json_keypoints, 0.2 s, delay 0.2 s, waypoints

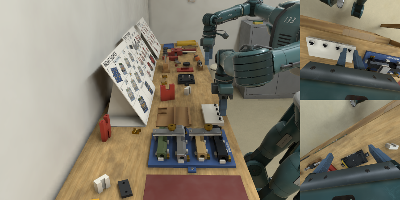R 390 -330 123, 0 0 -100, 15 99 0, 110. L 331 140 51, 0 0 -100, -12 99 0, 21. Base. Camera 387 1065 510, 22 -89 -41, -98 -21 -6
{"right": {"points": [390.3, -329.9, 243.2, 380.9, -394.7, 123.5, 400.0, -266.1, 123.0]}, "left": {"points": [330.9, 140.0, 171.1, 328.4, 160.2, 51.1, 333.4, 119.7, 51.1]}, "base": [0.0, 0.0, 0.000]}

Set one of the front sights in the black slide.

{"right": {"points": [390.9, -330.8, 243.6, 381.5, -395.6, 123.9, 400.6, -267.0, 123.4]}, "left": {"points": [330.8, 139.1, 149.1, 328.2, 159.7, 29.3, 333.6, 120.1, 29.0]}, "base": [0.2, -0.4, 0.001]}
